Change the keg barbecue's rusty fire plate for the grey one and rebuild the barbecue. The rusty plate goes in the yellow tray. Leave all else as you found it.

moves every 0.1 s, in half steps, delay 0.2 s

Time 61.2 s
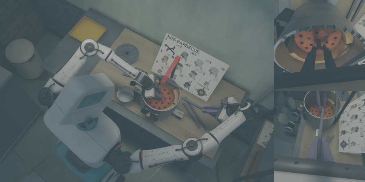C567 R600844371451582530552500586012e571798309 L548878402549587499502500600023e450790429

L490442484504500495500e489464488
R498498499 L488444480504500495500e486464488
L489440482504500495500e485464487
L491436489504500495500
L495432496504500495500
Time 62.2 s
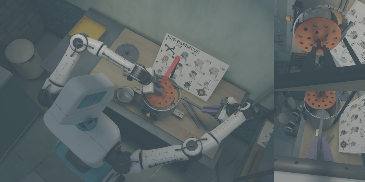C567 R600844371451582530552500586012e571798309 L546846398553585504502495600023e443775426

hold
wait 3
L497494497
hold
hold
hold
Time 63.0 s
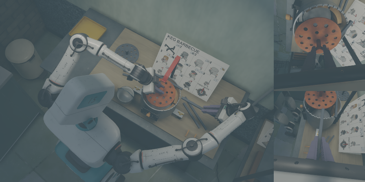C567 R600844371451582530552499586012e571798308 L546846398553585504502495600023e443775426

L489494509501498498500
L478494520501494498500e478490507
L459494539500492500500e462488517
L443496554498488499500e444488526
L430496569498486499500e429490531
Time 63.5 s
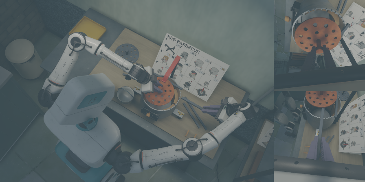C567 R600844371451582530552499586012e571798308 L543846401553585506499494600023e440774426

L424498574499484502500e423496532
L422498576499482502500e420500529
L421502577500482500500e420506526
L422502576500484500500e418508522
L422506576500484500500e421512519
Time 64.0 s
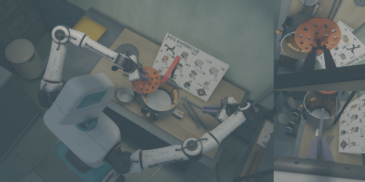C567 R600844371451582530552500586012e571798308 L524847420552585512484496599023e421772434

L424512577500482500500e423518516
L425516576500482500500e423522513
L425520573499484502500e427528512
L425520573497484500500e430534508
L426524574498482499500e429552513
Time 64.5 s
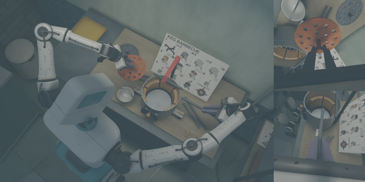C567 R600844371451582530552500586012e571798308 L503851441549585519469496595023e399777440

L428528572500482500500e433558511
L428530572500482500500e434564507
L428530572500482500500
L426530571500482500500
L429532571499482502500e447550492
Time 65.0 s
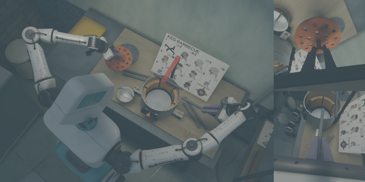C567 R600844371451582530552500586012e571798308 L485859459546585525455497589023e380791443

L429532571497482500500
L429534571500484500500
L429534571500484500500
L430536569500482500500
L430536569500482500500
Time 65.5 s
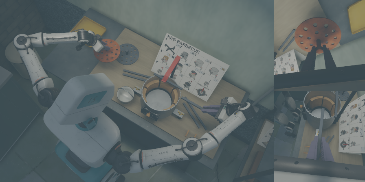C567 R600844371451582530552499586012e571798308 L466869479541586531441499581023e365804440

L430534569500482500500
L430534569500482500500
L430534569500484500500
L430536569500484500500
L430534569500482500500
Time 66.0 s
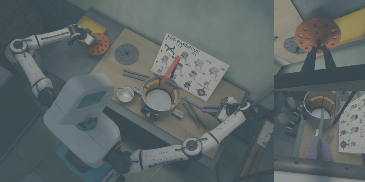C567 R600844371451582530552499586012e571798308 L445882500534586537428499569023e359811436

L429534568500482500500
L433534566500484500500
L437532562500484503500
L445526555502486501500
L461516540500490500500
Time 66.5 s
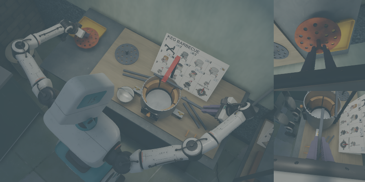C567 R599844371451582530552499586012e571798308 L425894520529587541418500557023e359814437

L476506525500492500500
L492498509
hold
hold
hold
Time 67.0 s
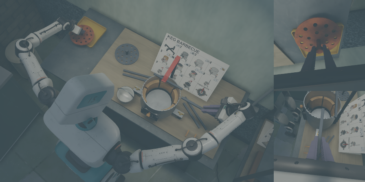C567 R600844371451582530552500586012e571798308 L418898528525587542414500551023e362816439

hold
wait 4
L508492509503500500500
L515492523
L522494532
L523498535
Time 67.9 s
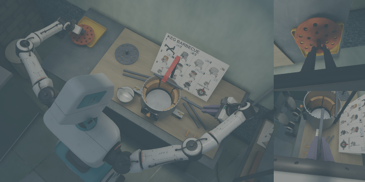C567 R599844371451582530552499586012e571798308 L418898528525587543414499551023e363815439

L521502534
L518504531503500500500
L513506524
L510508516
L503512508
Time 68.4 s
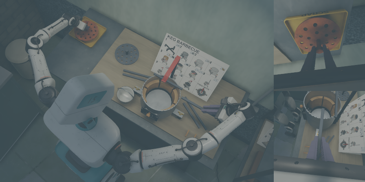C567 R600844371452582530552500586012e571798308 L425900538525587543414499551023e374817445

L499518502
L498518499
L500520497
L500514500
L498510499
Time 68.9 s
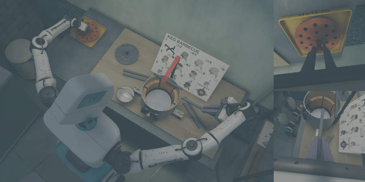C567 R600844371451582530552500586012e571798308 L425907540525587543414499551023e379821447

L498502499
hold
hold
L500498500500500500521
hold
hold
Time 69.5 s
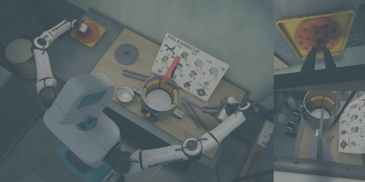C567 R600844371451582530552500586012e571798308 L426909540525587543414499551023e380822447

hold
hold
hold
L497502497
L495492493
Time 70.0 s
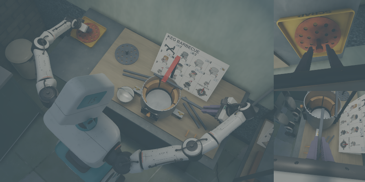C567 R600844371451582530552499586012e571798308 L426909540525586544414499551044e380823447

L495478488
L491458477e462468489
L490444465e452462480
L516446453e459466481
L548458441
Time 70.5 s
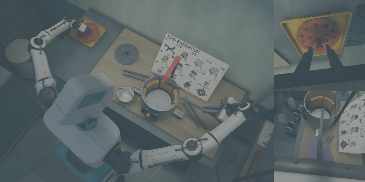C567 R600844371451582530552499586012e571798308 L424904537525586544414499551044e375819446

L570470436
L576478436
L580482437
L584482438e522482508
L584484438e534480513
